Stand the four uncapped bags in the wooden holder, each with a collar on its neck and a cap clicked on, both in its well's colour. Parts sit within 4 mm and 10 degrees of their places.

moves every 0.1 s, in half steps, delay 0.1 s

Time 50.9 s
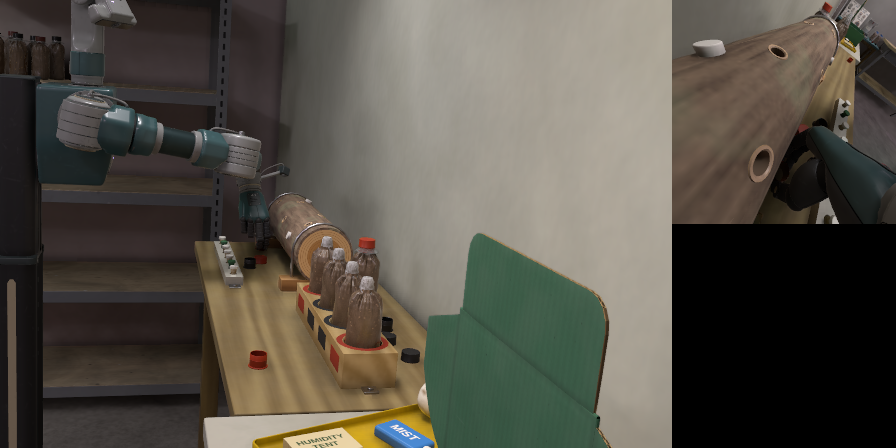C512 R456614743505598519530517406021t514528624i524565626m506563625r490540560l479540554e446551677

R499412496i498488496l500501498
R501400492e511430492
R508400472t502518495i498487496r500501498l500501499
R516408449
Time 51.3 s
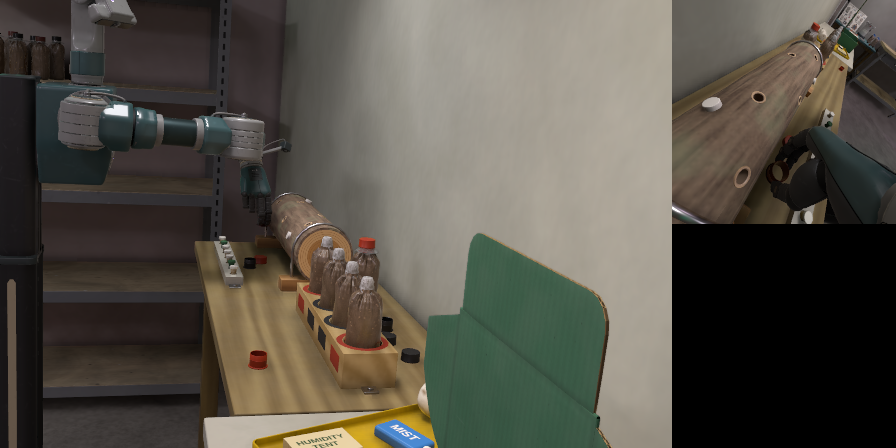C512 R456596741505598519530517406021t515528624i524565626m506563625r490541558l478541552e448540675

R523426427e521410432
R528442412r499501499l500501499e515390419
R531454402e508396410
R530466398e503424406
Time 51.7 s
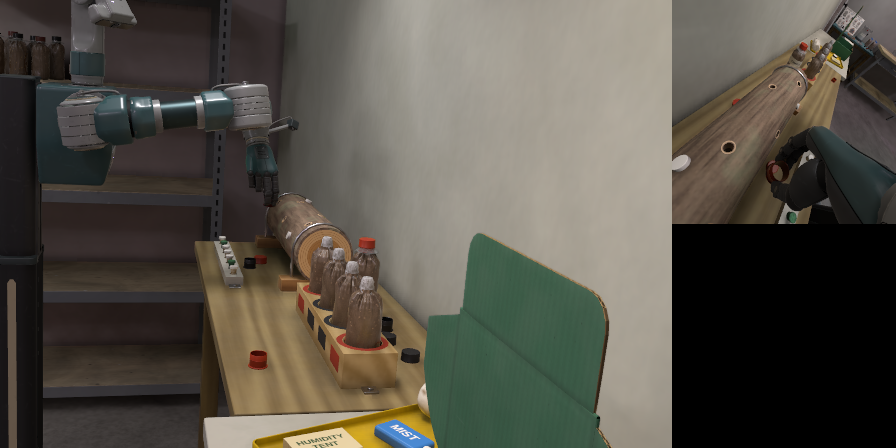C512 R462582726505598519530517406021t514528624i524565626m506563625r490542556l478542551e452522661

R532476398e499442405
R534484399e493452406
R534486399e493470404
R532486398e492488402
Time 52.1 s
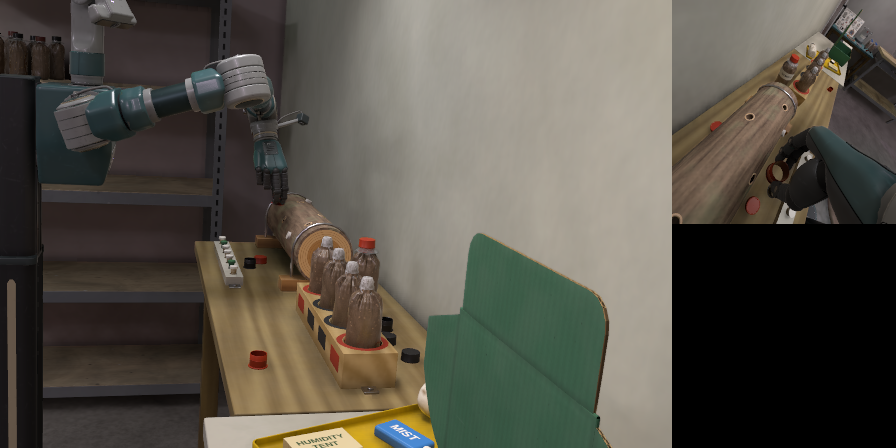C512 R470577704505598519530517406021t514528624i524565626m506563625r490542556l478542551e452508641

R534488397e488498401
R534490397e482500404
R534490399
R532490400
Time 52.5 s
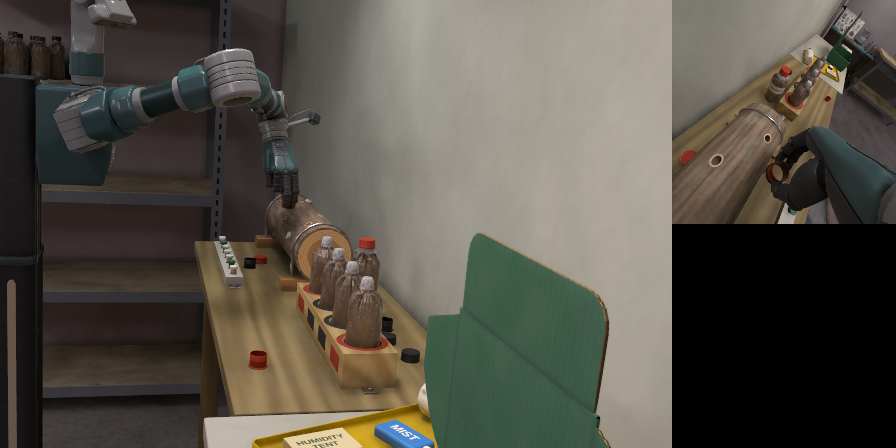C512 R477574682505598519530517406021t514528624i524565626m506563625r490542556l478542551e449506620

R534488399
R534488397
R534490397
R532490400t503518495i498487496m500494498r500501500e460510427
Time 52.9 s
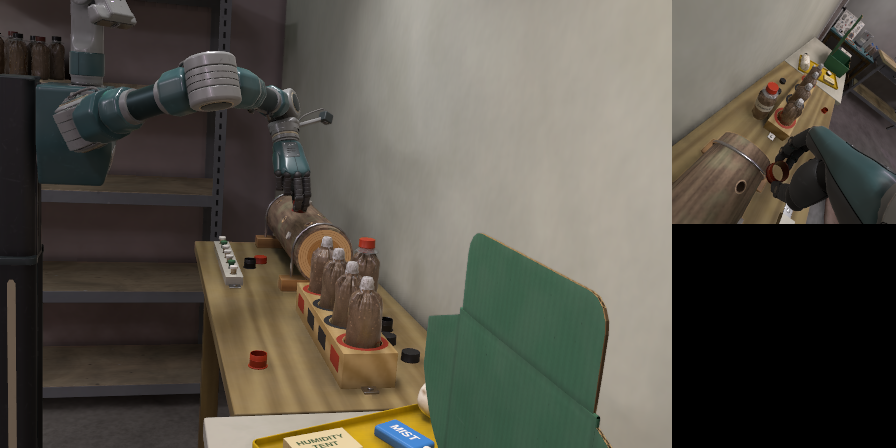C512 R485572660505598519530517406021t514528624i524565626m506563625r490542556l478542551e443508601

R534490399e459510434
R534490399500500500500e459516438
R534492397e463520445
R533492402
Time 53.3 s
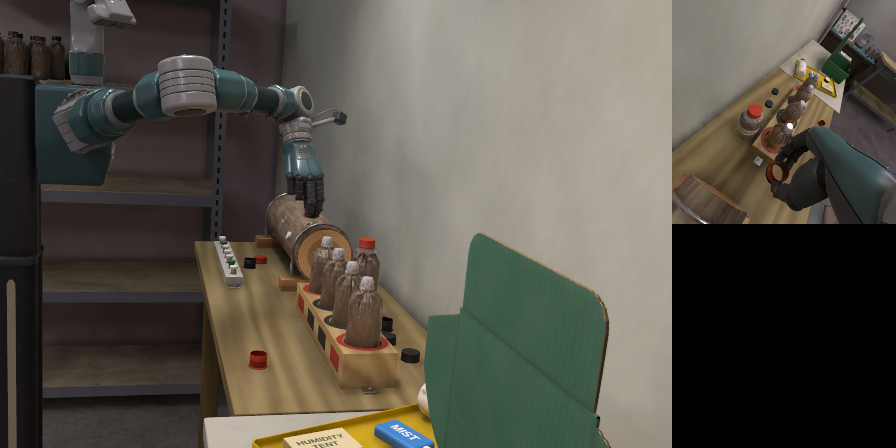C512 R493570638504598520530517406021t515528624i524565626m506563625r490543556l478542551e435511587

R528494412
R524498425
R519502442
R513504457
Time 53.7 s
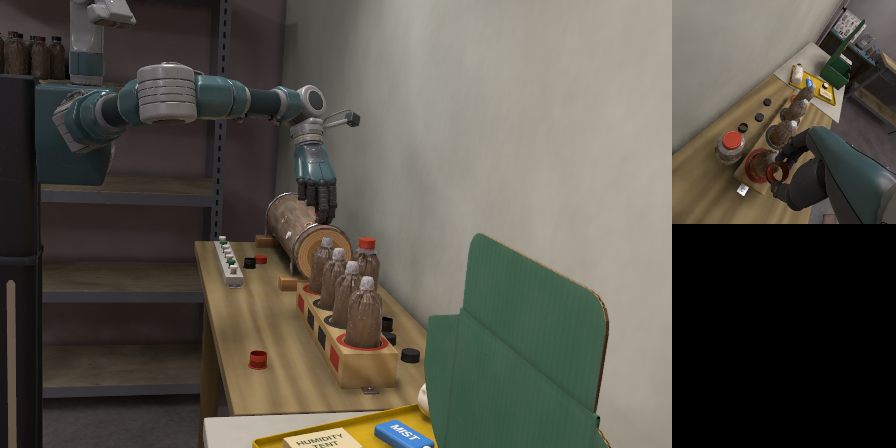C512 R500570620504598520530518406021t515528624i524565626m506563625r490543556l478542551e428515578

R507508479
R501510492
R498506500
hold
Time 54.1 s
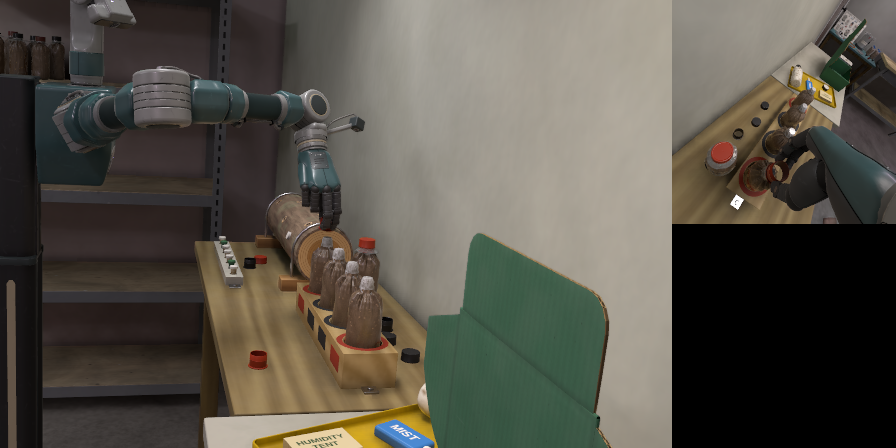C512 R501572615504598519530517406021t515528624i524565626m506563625r490543556l478542551e426517576

hold
hold
Ri498486495m500495498
R497498505
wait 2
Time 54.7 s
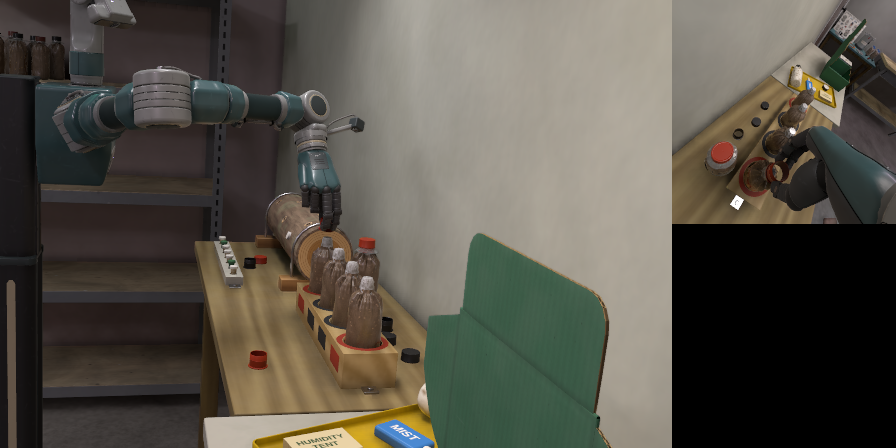C512 R501572615505598519530517406021t515528624i524565626m506563625r490543556l478542551e426517576

hold
R500506500
R504512499
R504520499
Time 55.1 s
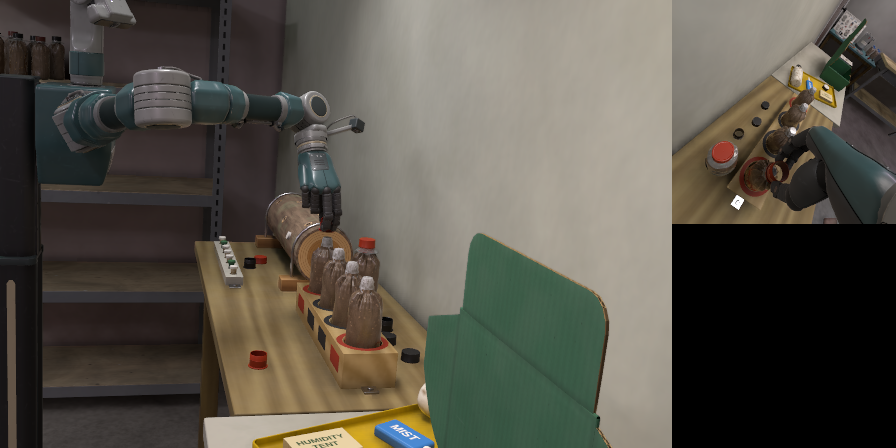C512 R502573615505598519530517406021t515528624i525565626m506563625r490543556l478542551e426517576

R500524502
R496524503
R496524503
R498520502
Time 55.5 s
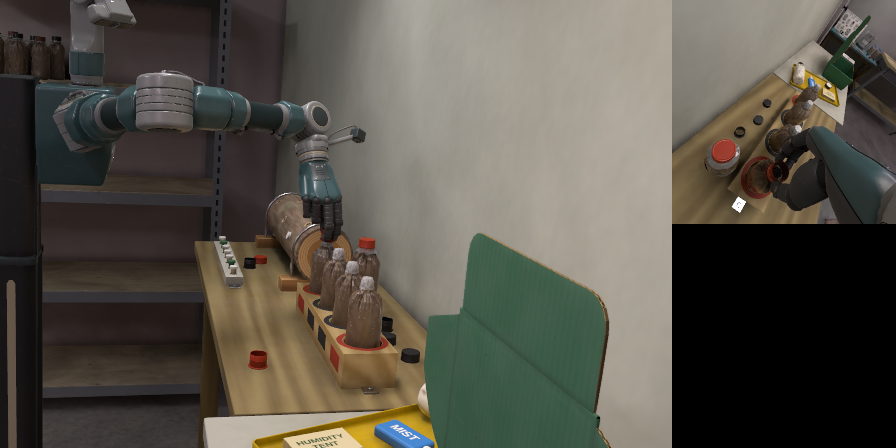C512 R502578615504598519530517406021t515528624i525565626m506563625r490543556l478542551e427518576

R498514502
R496506501
hold
hold
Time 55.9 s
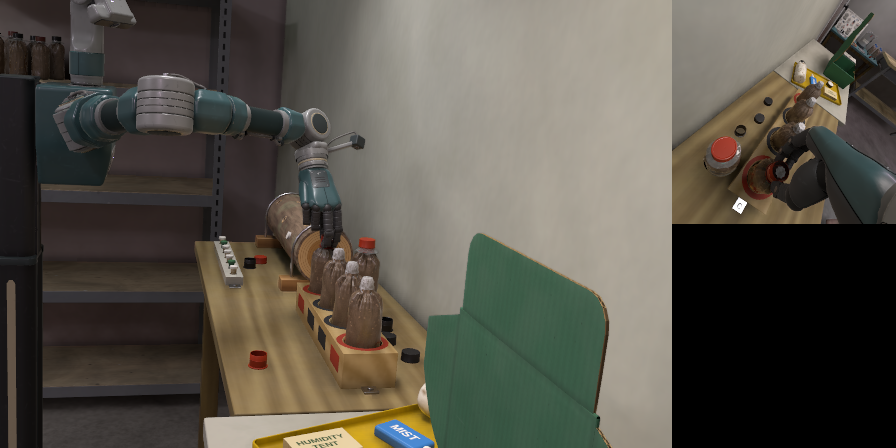C512 R502581615505598519530517406021t515528624i525565626m506563625r490543556l478542551e428519576

hold
R498498502t502513497i498489497m500497499
R498496502t501505499i499496499m500499500
Rt500499500i500501500m500501500
R496492503t500499500i500501500m500501500
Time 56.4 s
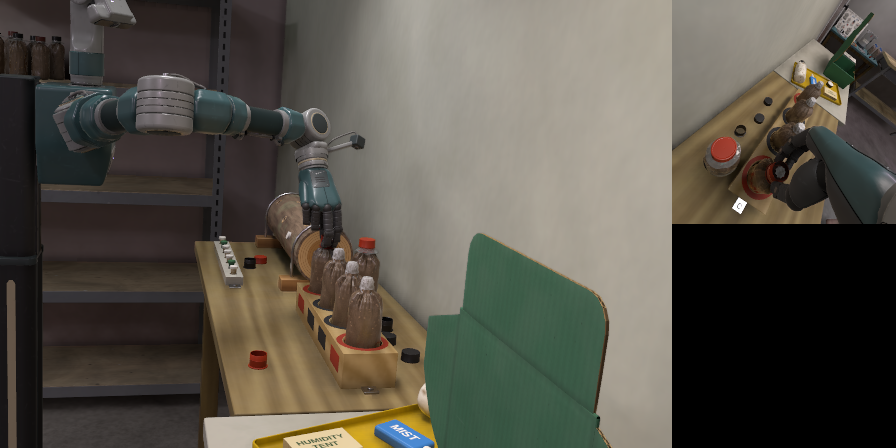C512 R503580615505598519530517406022t514527625i525565626m506563625r490543556l478542551e428519576

R496482503t500499500i500502500m500502500
R496470503t500498500i500502500m500503500
R495458507t500495500i500506500m500506500r500499501l500499501
R490450516t501490499i499510499m500511500r500499502l501497503
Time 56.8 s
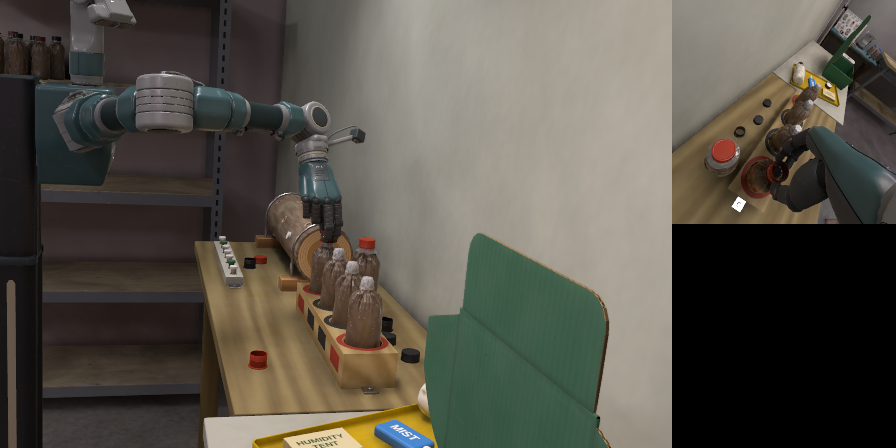C512 R502576615505598519530517406027t514525625i525568626m506566625r490543556l478542551e427519576

R479462536498500500500i499510499m500511500r500498506l501497504
R467478558496500501500t500494500i499506500r500499504l501499505
R458496578496498501500t500498500i500502500r500499507l500500503
R452510591494496501500l500500502
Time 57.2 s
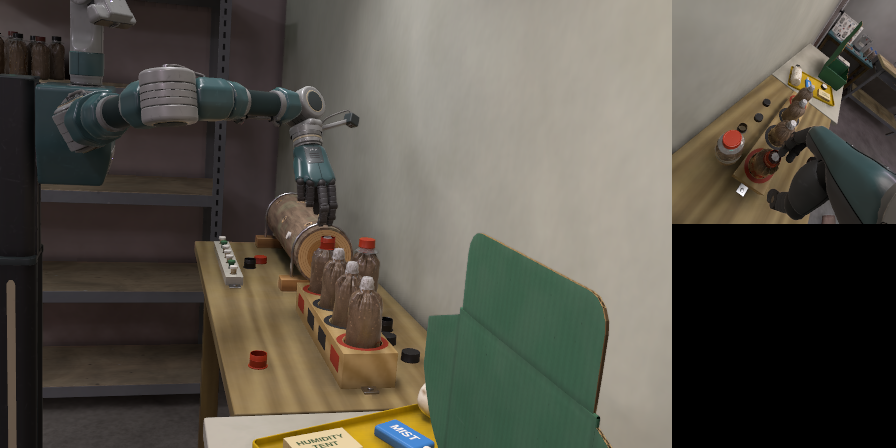C512 R498570624505598518530516406048t515516624i524579625m506578625r490541561l478539556e429516578

R448520593494496501500r500499503l500500502e533484541
R448524593494496501500r500500502
R448528592494496503500r500500501l501500502
R448532592494496503500
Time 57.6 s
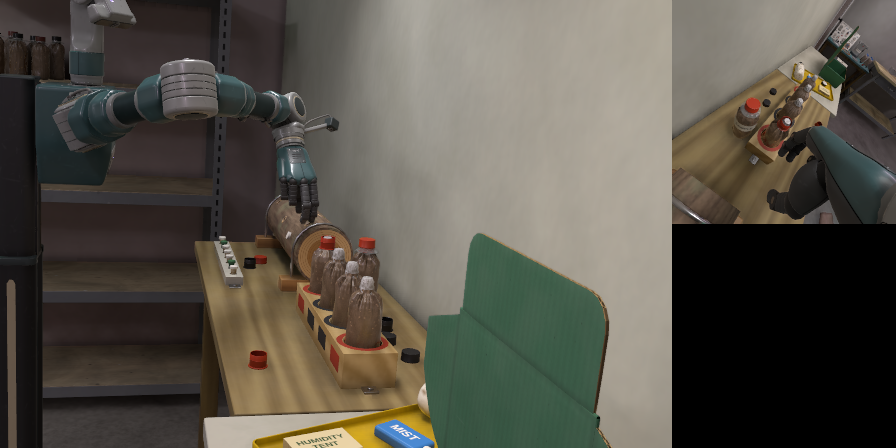C512 R487574643504599513533511406047t515516624i524578625m506578625r490540566l478539558e435512587

R450532591494496501500
R450532591494496501500l500500501
R450532589494496503500e539500581
R450534589494496503500e534494588
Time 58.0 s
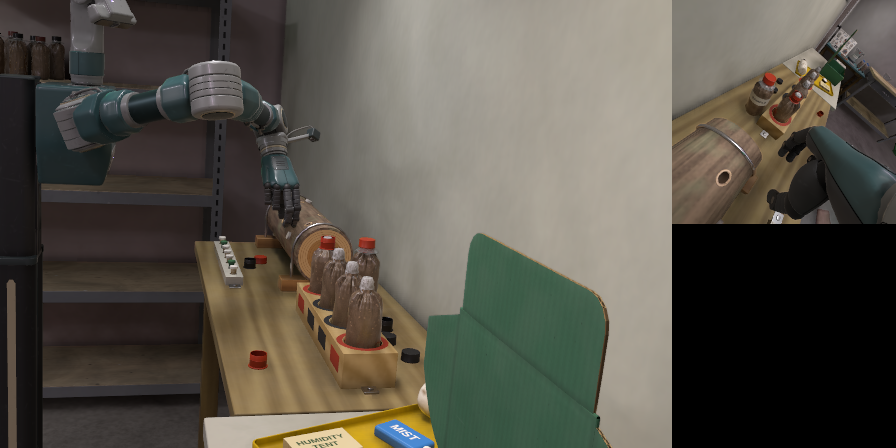C512 R477581662502600509535507407047t515516624i524578625m506578625r490540566l479539559e445512602

R450534591494496501500e528484601
R452536591494496501500e525492603
R454538589496496501500e522510600
R453542585494496503500e520524596
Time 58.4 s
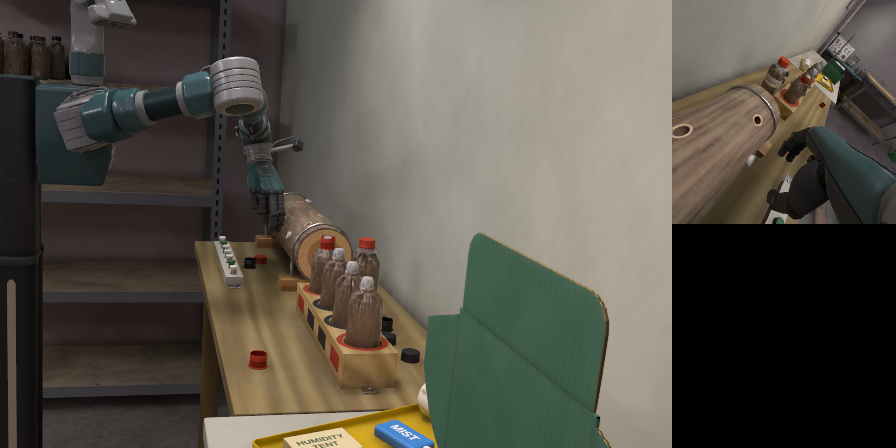C512 R467589680501600504538503408047t515516624i524578625m506578625r490540566l478539560e451510623

R455546582494496501500e514532599
R456552578494496501500e508536598
R464552565e504540576
R473550547498498500500e501538559
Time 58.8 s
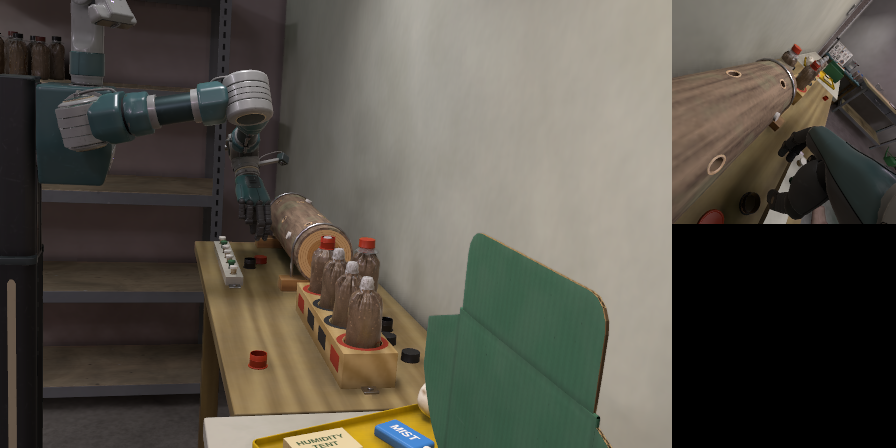C512 R458600697500600500541500409047t515516624i524578625m506578625r490540566l478539560e454516644

R482544529
R488538516
R493526507
R496518503
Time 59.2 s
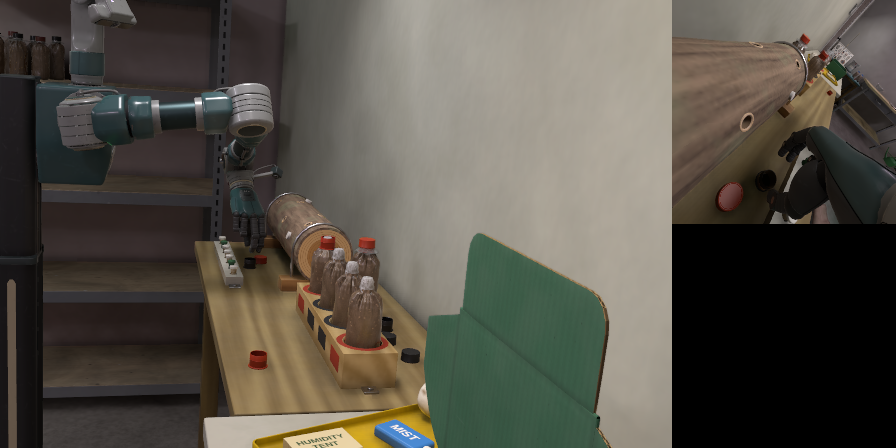C512 R455609703500600499541499409047t515516624i524578625m506578625r490540566l478539560e454523654

hold
hold
hold
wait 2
R498510500498498500500t500505500i500495500m501495500
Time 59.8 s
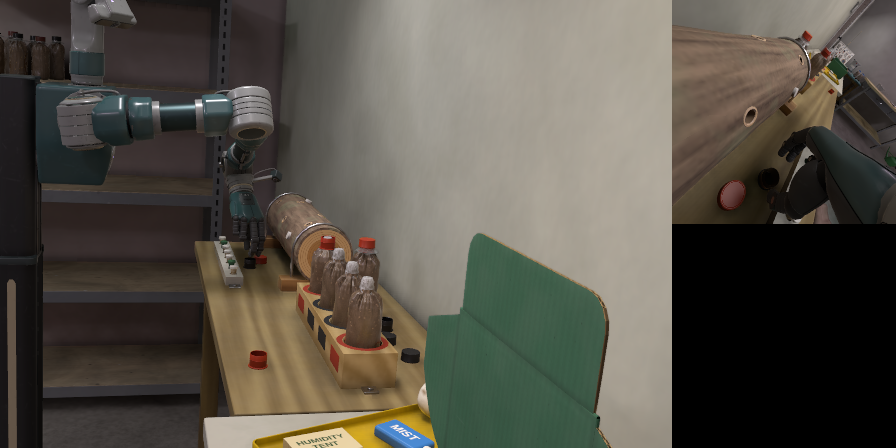C512 R455610703500600500541500409047t515516624i524578625m506578625r490540566l478539560e455525654

R496520501
R496528503i500495500
R496528503t500504500i500495500m500495500
R496524501i500495500
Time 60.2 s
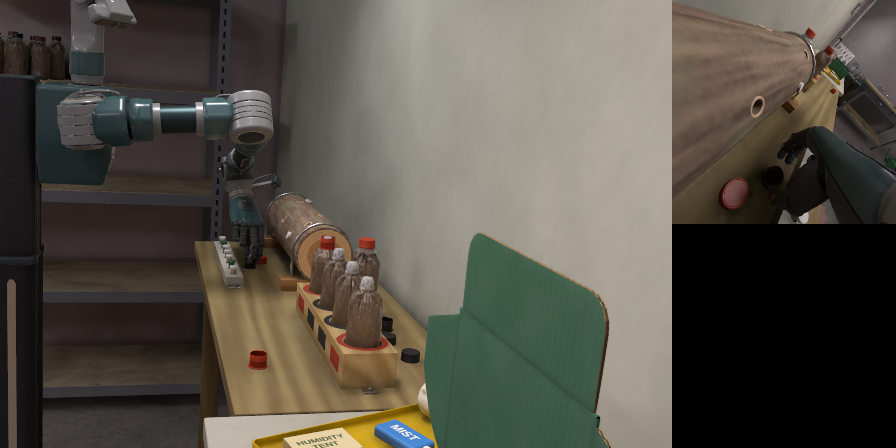C512 R455615703500600499542499409038t515520624i524573625m507573625r490540566l478539560e455527655

R498518500t500503500i500495500m500495500
Rt500503500i500495500m500495500
Rt500504500i500495500m500495500
Rt500504500i500495500m500495500
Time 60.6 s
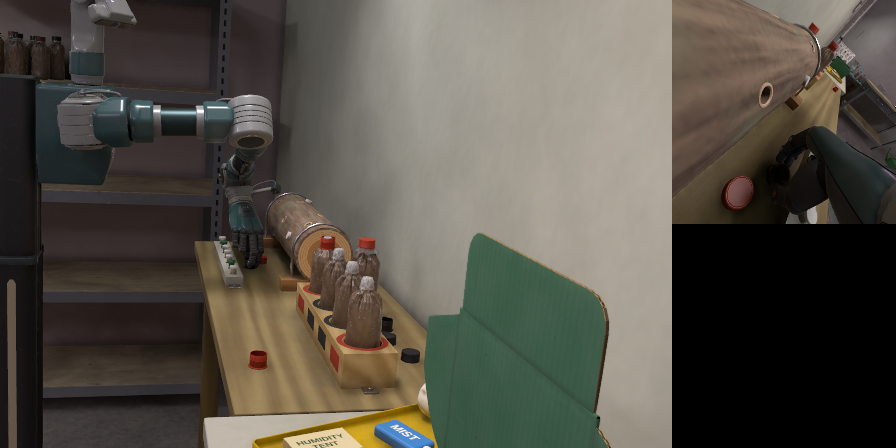C512 R455618702500600499542499409028t515524624i524566625m507567625r490540566l478539560e455530656

Rt500504500i500495500m500495500
Rt500501500i500499500m499500500
Rt500507499i499497499m499498499r500500499l501500499
Rt501514496i499495498m500495497r500500497l501500497
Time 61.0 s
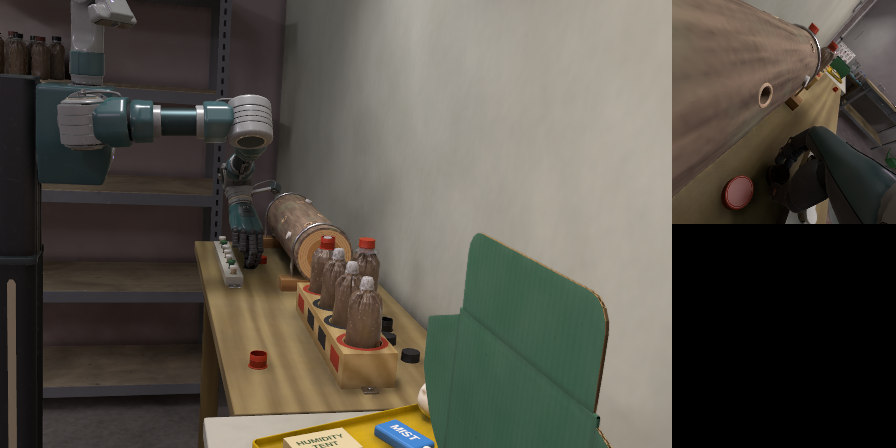C512 R455618703500600499542499409024t515525625i524564626m506565626r490540566l478539560e455529656

Rt502518495i498492497m500493497
Rr500500497l501500497
Ri498490497m500492497r500500497l501500498
R496494501l500500498
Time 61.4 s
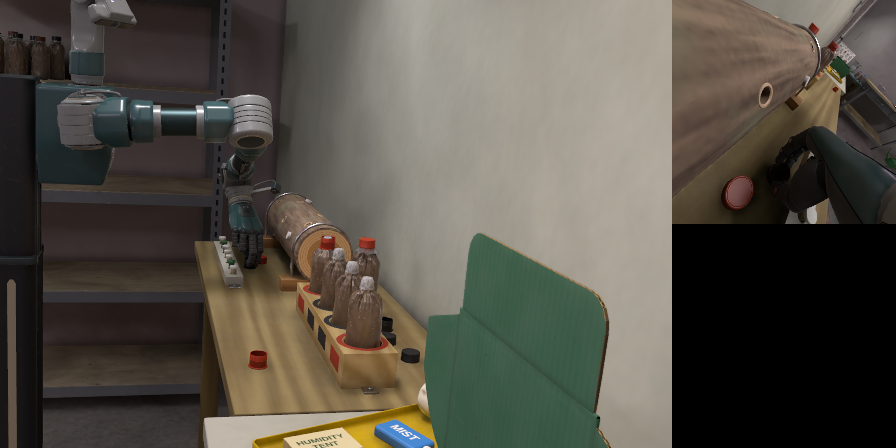C512 R455618703500600499542499409021t515527624i523564625m506564625r490540563l479539556e455529656

R498484500r500500497l500500498
R501466494
R507450483r500501497l500501498
R516440463
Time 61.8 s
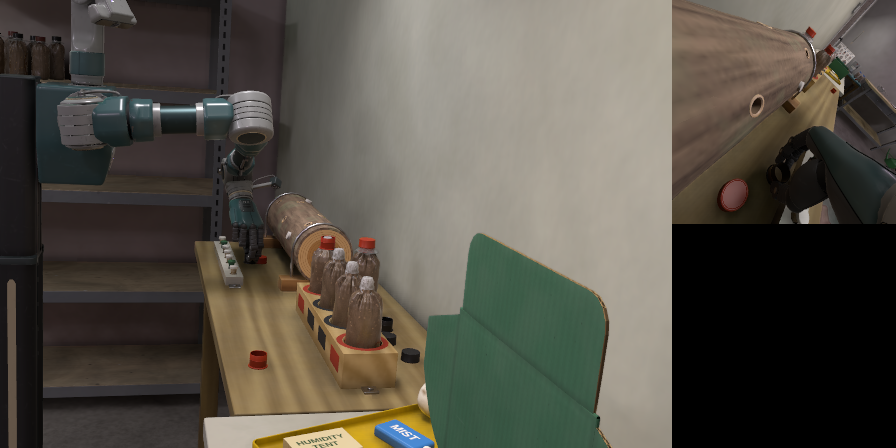C512 R455613702500600499542499409021t515527624i523563625m506564625r490540560l479539554e455527655

R527436441500502500500
R534438424t501517495r500501498l500501498
R539444415500504500500
R541450412
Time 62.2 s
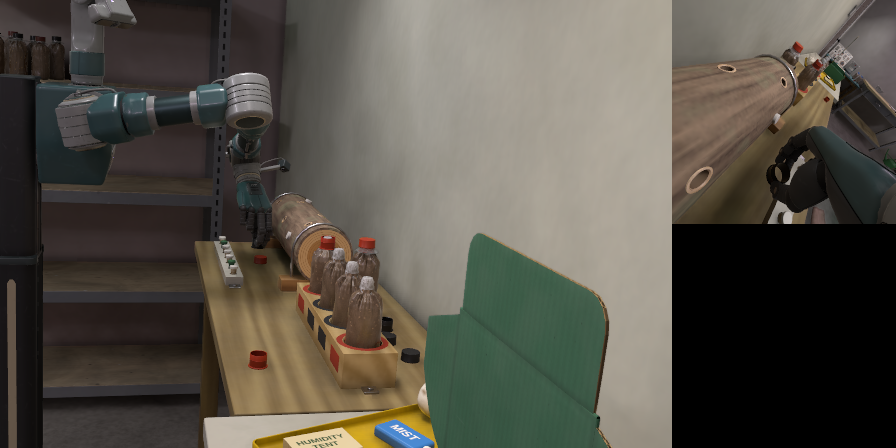C512 R461600688500600499541499409021t515527624i523563625m506564625r490541557l478541552e455518641

R540454412500504500500r499501499
R540458410
R542460408500504498500e471478409
R542462408e466478414
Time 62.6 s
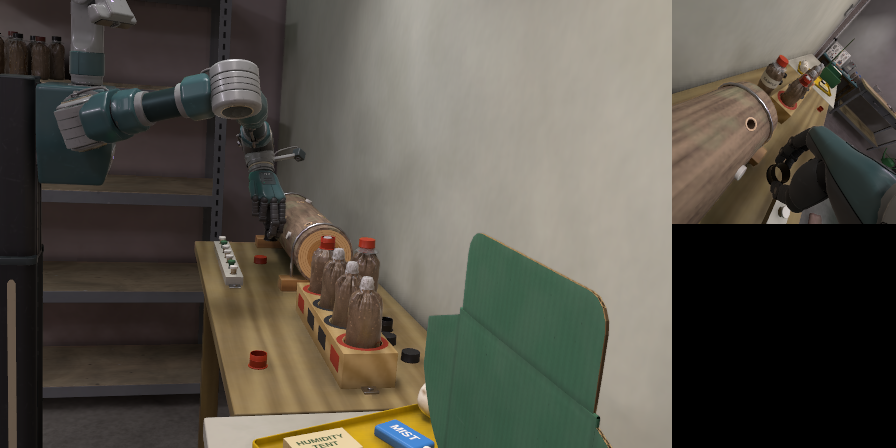C512 R471591669500600500539500408021t515527624i523563625m506564625r490542556l478541551e451511620

R542462410498504500500
R542462410
R544462408500504498500
R544462408
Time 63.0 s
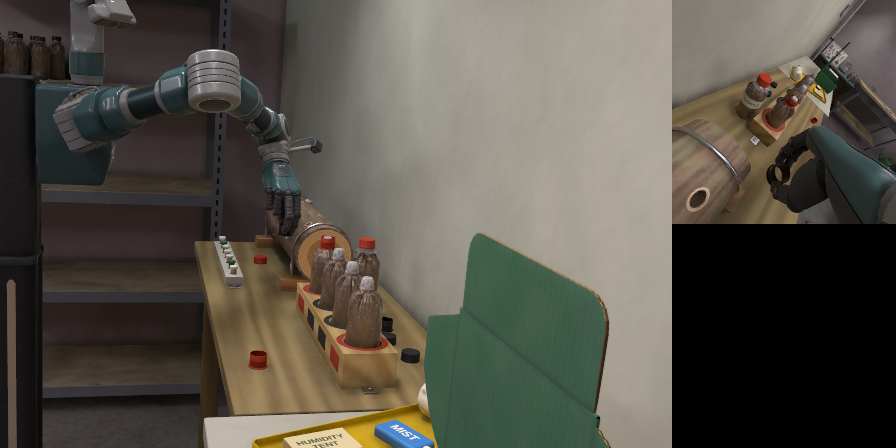C512 R481583649500600500536500407021t515527624i523563625m506564625r490542556l478541551e444508602

R542462408500504498500
R542462408e461500448
R542464408498504500500
R544464410
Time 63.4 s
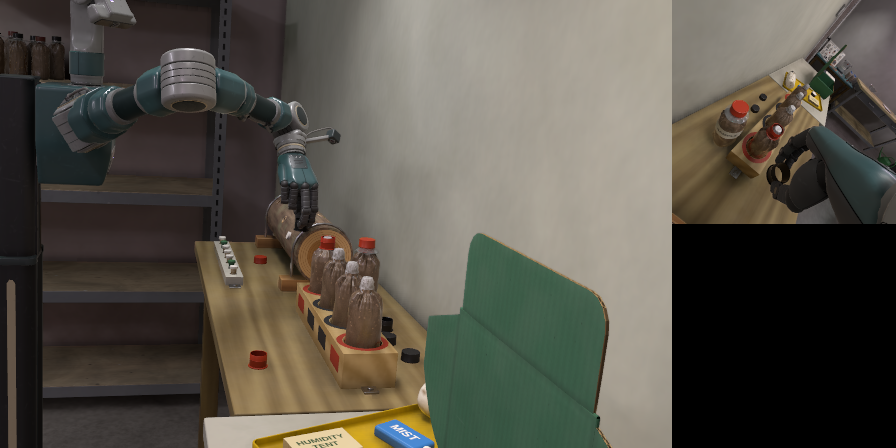C512 R490575629500600500534500406021t515527624i523563625m506564625r490542556l478541551e435508588

R544466408498504498500
R543468406
R543474406500502498500
R541482412500502498500
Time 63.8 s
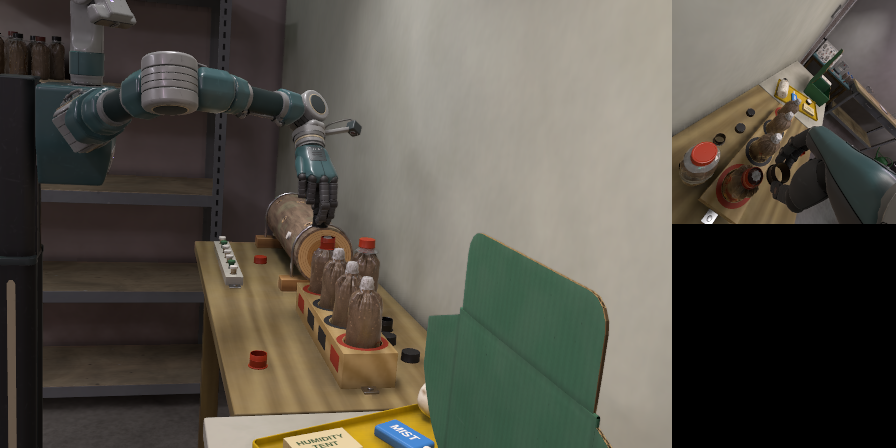C512 R500568609500600500532500405021t515527624i523563625m506564625r490542556l478541551e428510580

R536492423
R527504441498502500500
R516518461e501522494
R509522480
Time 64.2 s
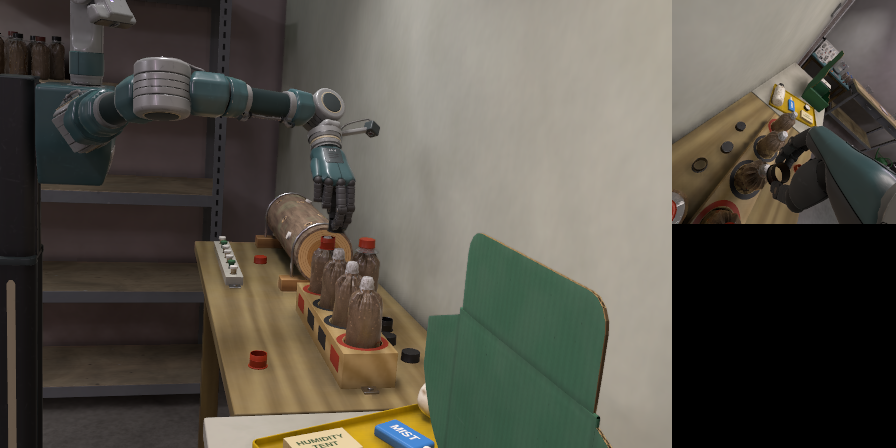C512 R507568594499600500530500405021t515527624i523563625m506564625r490542556l478541551e426512577

R501520494
R498512500
R496506503500500498500
hold
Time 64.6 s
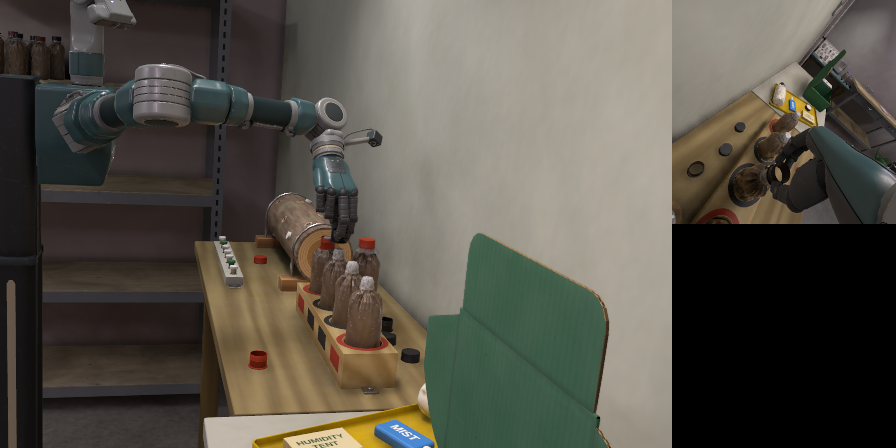C512 R508572592500600499530499405021t515527624i523563625m506564625r490542556l478541551e426515576

hold
hold
R500502498513502492500
R501508494522502486500
R499516492518502489500
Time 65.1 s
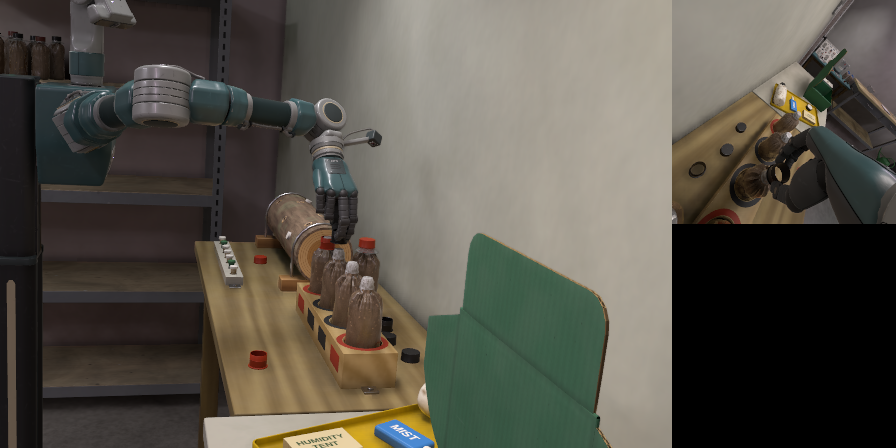C512 R509572592502600502530502405021t515527624i523563625m506564625r490542556l478541551e425516575

R496522499
R497524505e504520497
R499524504
R498520500
